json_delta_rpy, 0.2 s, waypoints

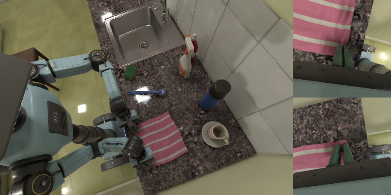R 387 -310 926, 4 -49 -87, -100 -8 0, 9. L 370 -104 927, 5 -51 -86, -100 -7 -2, 3. Camera 504 -265 1744, 0 37 -93, 94 -31 -12

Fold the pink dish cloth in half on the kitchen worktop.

{"right": {"position": {"x": 2.2, "y": 0.1, "z": -2.0}, "rotation": {"roll": 0.1, "pitch": 0.3, "yaw": 0.0}, "grip": 0.00}, "left": {"position": {"x": 2.5, "y": -0.1, "z": -2.0}, "rotation": {"roll": 0.2, "pitch": 0.2, "yaw": 0.0}, "grip": 0.00}}
